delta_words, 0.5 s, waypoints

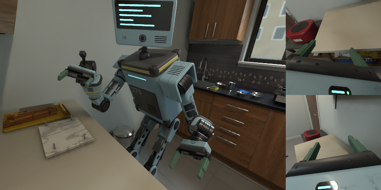R -271 138 542, 8 16 -98, -96 -27 -12, 92. L 184 409 393, -56 41 -72, -58 42 69, 110. Base. Camera 1300, 2 31 95, 100 -7 0

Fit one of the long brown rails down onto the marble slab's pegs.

R left 51 down 26 away 1 tipnear 1 cw 6 tipleft 50 close 58 L right 0 B500500500
